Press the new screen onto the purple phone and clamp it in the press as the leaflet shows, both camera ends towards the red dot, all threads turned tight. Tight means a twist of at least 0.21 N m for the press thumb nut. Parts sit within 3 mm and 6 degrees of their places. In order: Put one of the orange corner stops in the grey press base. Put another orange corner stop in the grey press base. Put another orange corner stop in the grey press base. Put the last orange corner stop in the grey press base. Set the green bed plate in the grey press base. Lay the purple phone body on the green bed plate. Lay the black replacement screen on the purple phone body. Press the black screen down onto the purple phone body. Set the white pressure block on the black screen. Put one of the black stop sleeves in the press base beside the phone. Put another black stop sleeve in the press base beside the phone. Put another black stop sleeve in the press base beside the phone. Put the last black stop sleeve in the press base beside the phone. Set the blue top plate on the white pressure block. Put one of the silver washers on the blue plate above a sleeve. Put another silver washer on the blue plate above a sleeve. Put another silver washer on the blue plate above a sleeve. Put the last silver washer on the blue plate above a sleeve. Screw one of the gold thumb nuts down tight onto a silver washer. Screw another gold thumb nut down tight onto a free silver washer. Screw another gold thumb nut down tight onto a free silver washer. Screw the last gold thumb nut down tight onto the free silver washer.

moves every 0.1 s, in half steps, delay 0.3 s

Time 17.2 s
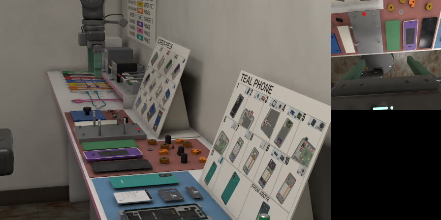C513 R448567658500600500526500403110e366471676

hold
B498495500
B494483500
B490468500
R499500494 B486456501
B484450501
B484452500
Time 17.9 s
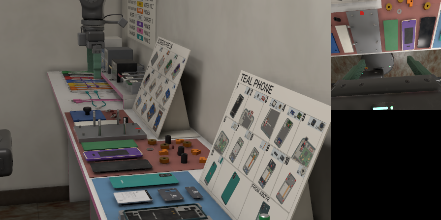C513 R448567651500600500526500403110e365471669

R498498500 B486460500
B491473500
B496489500
hold
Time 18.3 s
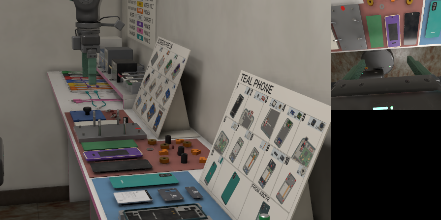C513 R447567629500600500526500404110e364471648

hold
hold
hold
hold
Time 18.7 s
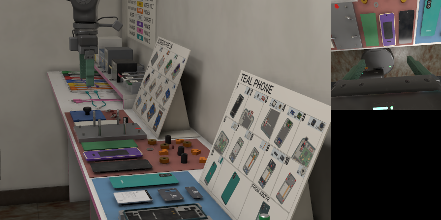C513 R446567627500600500526500404110e364471645

hold
hold
R517490503
R538484506
R567488510500502500500
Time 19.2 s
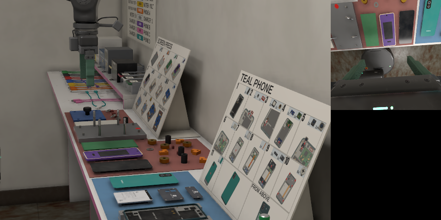C513 R446567626500600500526500404110e364471645

R590498513
R596510513
R585520511500502500500
R556526508
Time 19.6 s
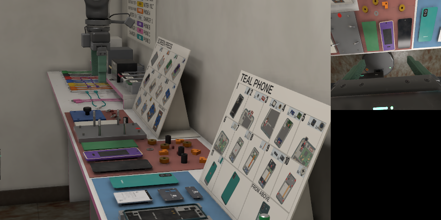C513 R460565628500600500525500403110e375473645

R527526505
R507514503
R500504500
hold
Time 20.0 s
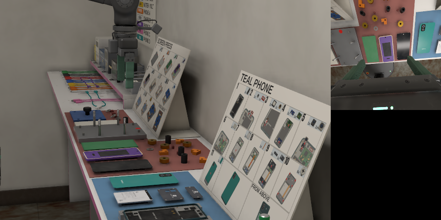C513 R473570630499600500525500403110e389478645

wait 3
R496498501
R494496501
hold
hold
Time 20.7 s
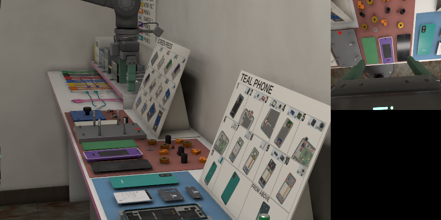C513 R474571630500600500525500403110e389478645

hold
R502484500500502500460
R512472498500504500460
R537476493500506500460
R567490488500508500460
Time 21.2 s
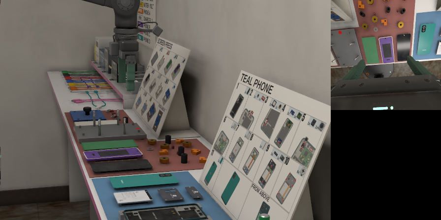C513 R473570630500600500524500403110e388478645

R589502484500512500460
R598510483500514500478
R598520481500514498500
R596530481500512498500
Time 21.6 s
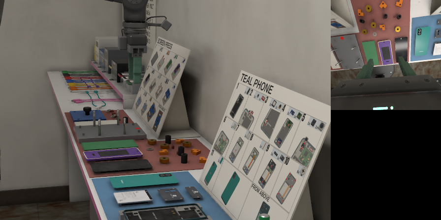C513 R484566628499600500519500402047e400483645

R591540484500512498500
R585552485500514498500
R575564487500514498500
R565576488500514500500
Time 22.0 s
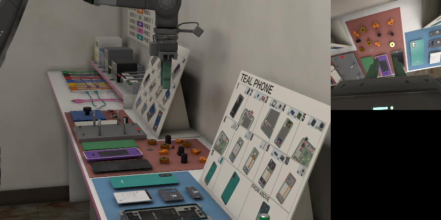C513 R506571624499600500509500400036e419496643

R549588491500514500500
R537594493500514498500
R524590496500512498500
R512584498500510498500
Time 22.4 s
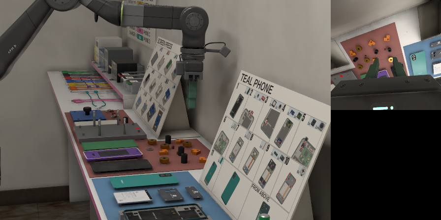C513 R522587620499600500499500400036e435512641

R504564501500508498500
R500540502500506498500
R498518502
hold
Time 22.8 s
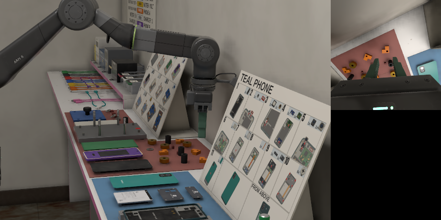C513 R527606619500600500490500401036e441521640

hold
hold
R498498500
R498500500
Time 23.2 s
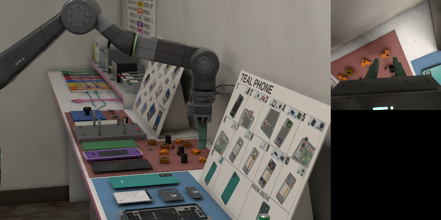C513 R527610620500600500488500401036e441522640

R498514500
R496528501500498500500
R496538501
R498536500
R498528502
R498518502
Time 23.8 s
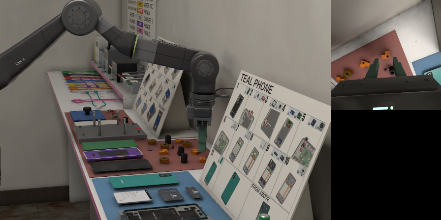C513 R527615619500600500489500401036e442524640

hold
R498502500
R498498500500500500465
hold
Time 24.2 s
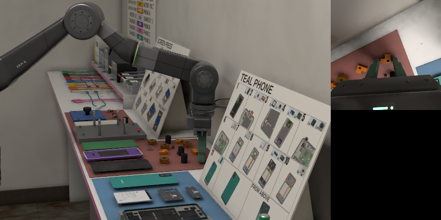C513 R527621620500600500489500401036e443526640

hold
hold
hold
hold
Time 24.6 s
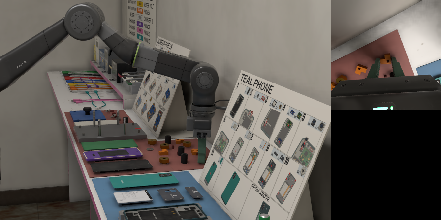C513 R527621619500600500489500401025e444526640

R498478500
R494460501
R472454503500496500500
R446462506500494500500
R419474510500492500500
R399488514500490500500
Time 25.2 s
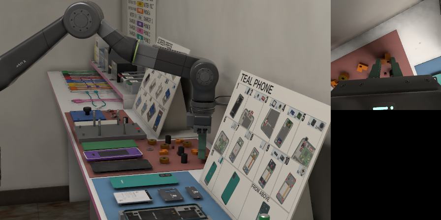C513 R526616619500600500489500401025e441521640

R390496520498490500500
R389498526498490500500
R392498531500490502500
R393498535500488502500
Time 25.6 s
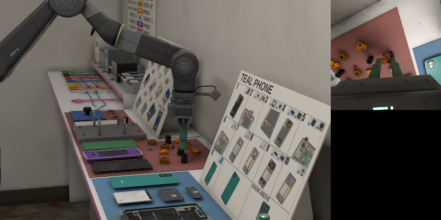C513 R508611622500600500496500400025e428504642

R396498541500488502500
R397498547500490500500
R400498554500490500500
R405498560500490502500
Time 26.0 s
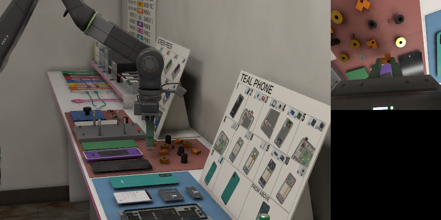C513 R484611629500600500504500400025e414491646

R410500565500490502500
R411500569500490500500
R413498572500488500500
R420498575502488502500
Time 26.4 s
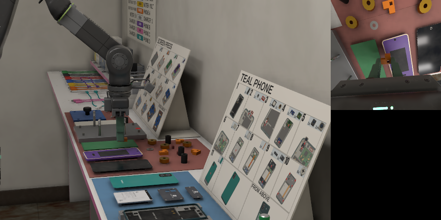C513 R464611641500600500512500401025e400483652

R428498578502490502500
R436498574500492500500
R453498557500494500500
R470500536502496502500
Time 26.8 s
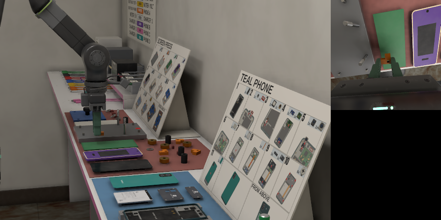C513 R446611657500600500520500402025e389479658

R487500517502498502500
hold
hold
R500500500
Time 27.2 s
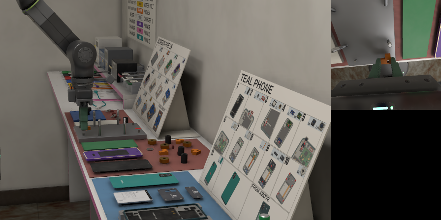C513 R437611668500600500524500403025e384477662

hold
hold
hold
R500500500
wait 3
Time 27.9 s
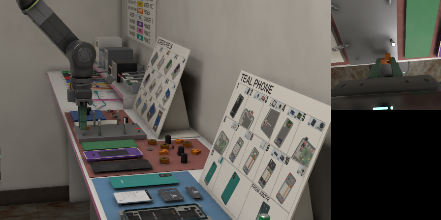C513 R437611669500600500524500403025e384477662

R500508498
R500514498
R498514498
R498510500
R500510500
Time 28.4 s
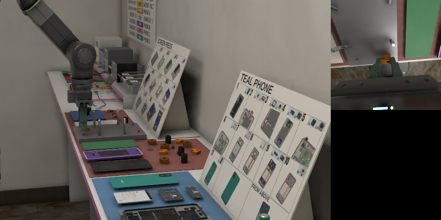C513 R437613669500600500524500403025e386478662

R500510500
R498508498
R498506498
hold
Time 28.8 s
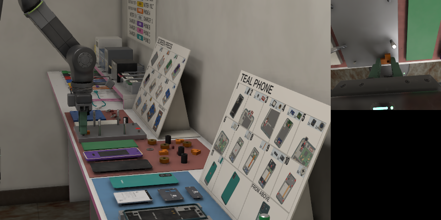C513 R437616669500600500524500403025e388479663

hold
R500500500
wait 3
R498500498500500500510
hold
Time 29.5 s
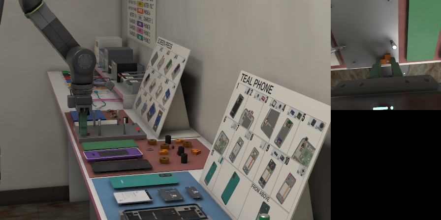C513 R437616669500600500524500403025e388479664

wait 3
R500498500
hold
hold
R501484496500498498500
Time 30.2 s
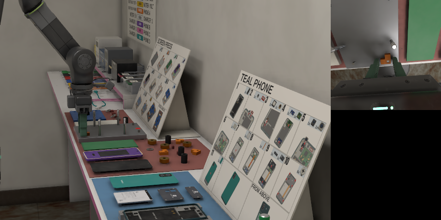C513 R437616669500600500524500403035e388479663

R506470487500496498500
R524470463500490500500
R548480439500484500500
R566490423500480500500
R573496422500478500500
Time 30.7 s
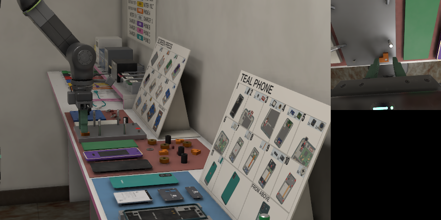C513 R439611665500600500528500404035e386478660

R582500424500476500500
R589500429498476500500
R593500439498478500500
R597500450500478498500
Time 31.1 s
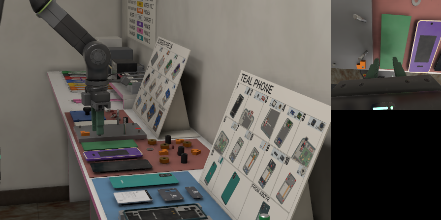C513 R455610648500600501543501410035e396481654

R603500461500478498500
R606498469498478498500
R608498481498478498500
R610498491500478498500
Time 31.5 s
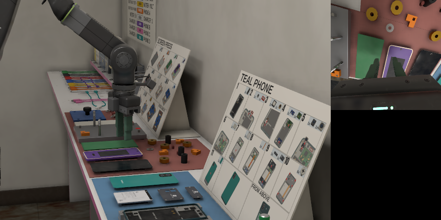C513 R477610637500600501558501419035e410489649

R610498503500476500500
R608500511500476500500
R603500520500478498500
R595498522500482498500
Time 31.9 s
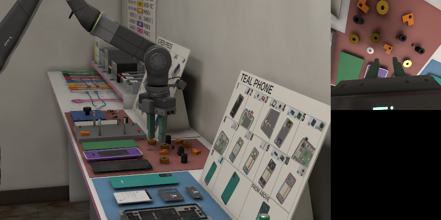C513 R501610634499600500571500430035e425501648

R571496520500486498500
R545498514500490498500
R520498509
R505498503
